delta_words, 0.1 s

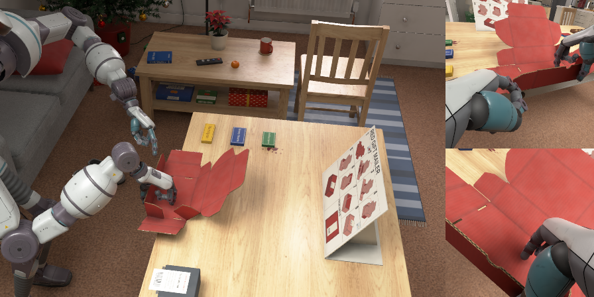R -210 1364 1317, -9 100 0, 99 9 4, 50, tips 22 10 153, 21 106 155, 8 54 93. L -318 1350 1594, -19 80 -57, -96 -4 27, 0, tips 44 -95 117, 40 -136 149, 7 -50 80. Base. Camera 2161, 1 64 76, 100 -2 0

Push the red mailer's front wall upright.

R right 1 down 14 near 1 tipleft 3 open 9t499500499i500518498m500500499 L right 2 down 2 tipaway 0t501499500i500500500m500500500 B500500500
